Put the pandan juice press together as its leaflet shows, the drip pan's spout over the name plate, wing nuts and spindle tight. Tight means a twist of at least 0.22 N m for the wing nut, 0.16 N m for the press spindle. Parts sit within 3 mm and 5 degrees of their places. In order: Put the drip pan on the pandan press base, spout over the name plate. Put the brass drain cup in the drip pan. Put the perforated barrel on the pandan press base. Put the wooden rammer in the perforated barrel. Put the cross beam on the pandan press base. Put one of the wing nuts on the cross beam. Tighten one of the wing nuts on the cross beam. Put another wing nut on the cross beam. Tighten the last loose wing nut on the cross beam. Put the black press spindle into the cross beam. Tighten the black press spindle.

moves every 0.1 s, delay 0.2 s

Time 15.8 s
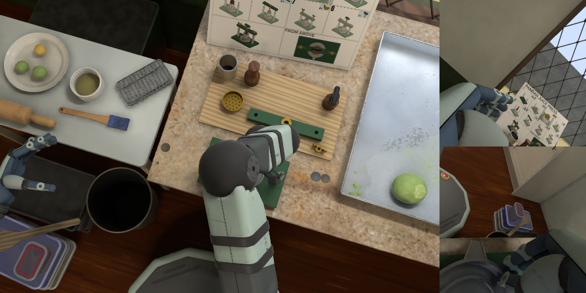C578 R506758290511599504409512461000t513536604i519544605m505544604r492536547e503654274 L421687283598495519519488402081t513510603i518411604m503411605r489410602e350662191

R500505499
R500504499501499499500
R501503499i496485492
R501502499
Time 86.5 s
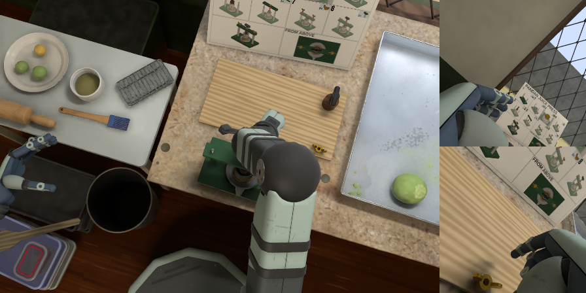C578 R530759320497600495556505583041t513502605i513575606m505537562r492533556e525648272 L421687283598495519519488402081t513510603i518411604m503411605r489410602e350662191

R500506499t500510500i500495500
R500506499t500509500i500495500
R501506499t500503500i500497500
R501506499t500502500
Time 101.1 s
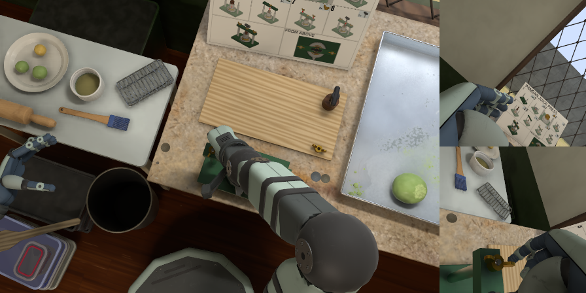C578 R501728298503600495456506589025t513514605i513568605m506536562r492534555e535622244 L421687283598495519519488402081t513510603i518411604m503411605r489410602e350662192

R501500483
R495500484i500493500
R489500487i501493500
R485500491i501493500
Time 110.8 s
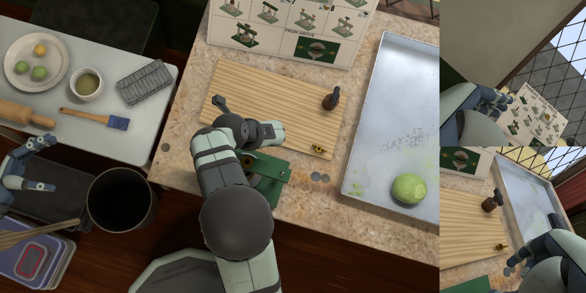C578 R531730307495600498595505532020t513517604i513563605m506536562r492534555e509628255 L421687283598495519519488402081t513510603i518411604m503411605r489410602e350662191

R548529504500482500500
R547532503500481500500
R544533502501481500500
R541534501501482500500
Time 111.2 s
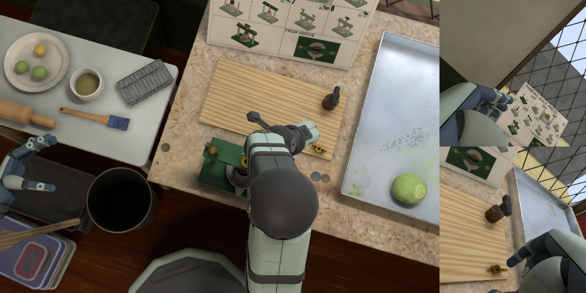C578 R551743309496600496583506556020t512517604i513563605m506536562r492534555e524634261 L421687283598495519519488402081t513510603i518411604m503411605r489410602e350662191

R536531501500484500500
R526524500500488500500
R515515500501493500500
R506506499501497500500
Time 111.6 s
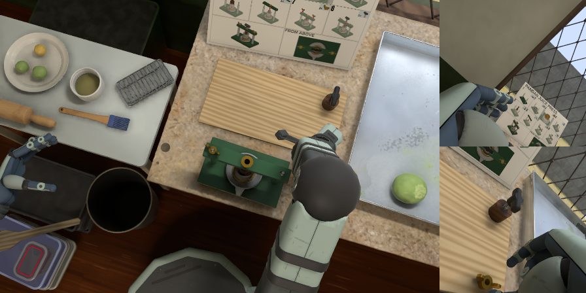C578 R566756310497600495568506573020t512517604i513563605m506536562r492534555e539643266 L422687283598496519519488402081t513510603i518411604m503411605r489410602e350662191

hold
hold
hold
hold
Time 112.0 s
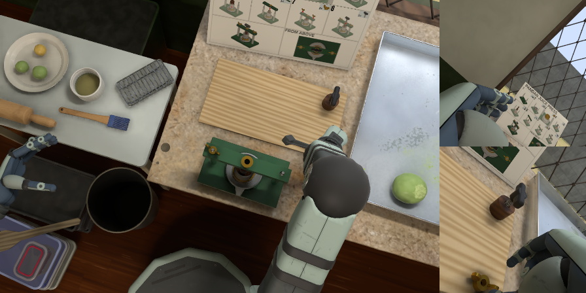C578 R567758310497600496566505575020t512517604i513563605m506536562r492534555e541644266 L421687283598495519519488402081t513510603i518411604m503411605r489410602e350662192

hold
R499499499
hold
R499499500
hold
R500499499
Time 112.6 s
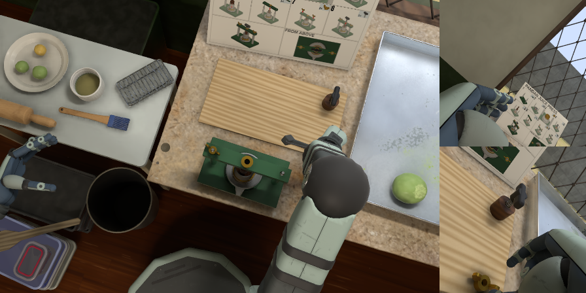C578 R567758310497600496566505575020t512517604i513563605m506536562r492534555e541644266 L421687283598495519519488402081t513510603i518411604m503411605r489410602e350662192

hold
R500504499500502500500
R500511499500504500500
R500517498500506500500
R500520498500508500500
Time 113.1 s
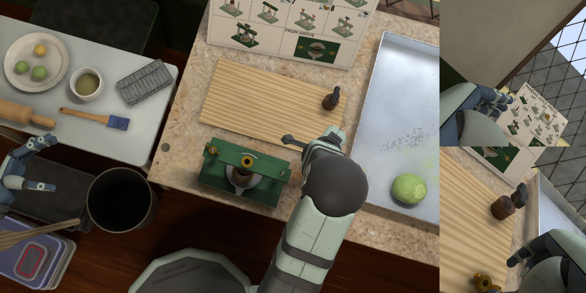C578 R567759310497600496567505574020t512517604i513563605m506536562r492534555e540645267 L421687283598495519519488402081t513510603i518411604m503411605r489410602e350662192

R501518498500507500500
R500514499500505501500
R500507499501503500500
hold
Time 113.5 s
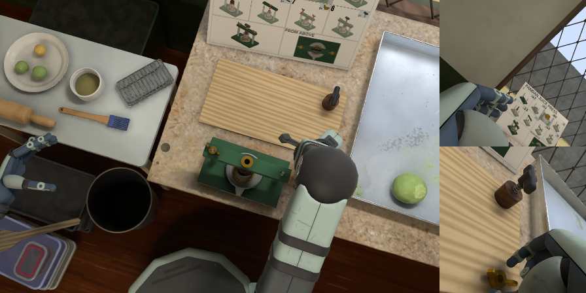C578 R567767310496600496575506566020t512517604i513563605m506536562r492534555e540653272 L421687283598495519519488402081t513510603i518411604m503411605r489410602e350662192

R499500499500500500500
hold
R500499499
Rt500503500i500497500
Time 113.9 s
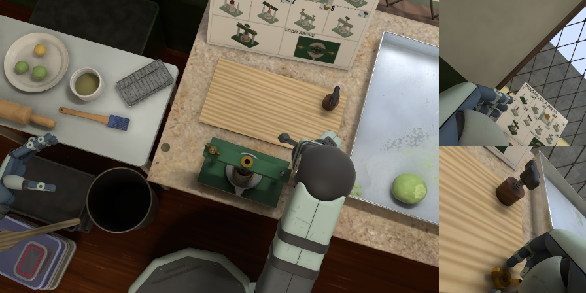C578 R567768310496600496575506566020t512517604i513563605m506536562r492534555e539654272 L421687283598495519519488402081t513510603i518411604m503411605r489410602e350662191

Rt500504500i500496500
hold
Rt500504500i500496500
Rt500503500
Rt500503500i500497500
Rt500504500i500497500
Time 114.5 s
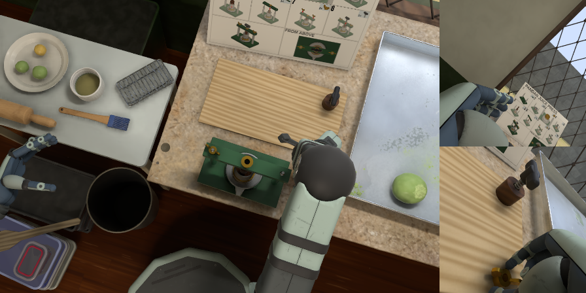C578 R567768310496600496575506566012t513522604i513557605m506536562r492534555e539653272 L421687283598495519519488402081t513510603i518411604m503411605r489410602e350662191

Ri500497500
Rt500504500i500497500
Rt500504500i500496500
Rt500502500i500500501
Rt500504499i500496499
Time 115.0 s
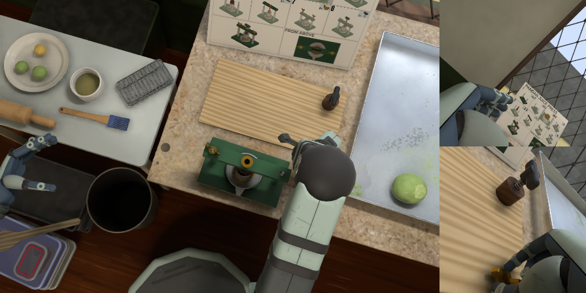C578 R567768310496600496575506566008t513526605i513555605m506536562r492534555e539653272 L421687283598495519519488402081t513510603i518411604m503411605r489410602e350662192

Rt501509497i502491497m500500498r500500498
Rt501513496i502486495m500500497
Rr500500497
Rt501513496i502487496m500500497
Rt501510497i501490497m500500497r500500498
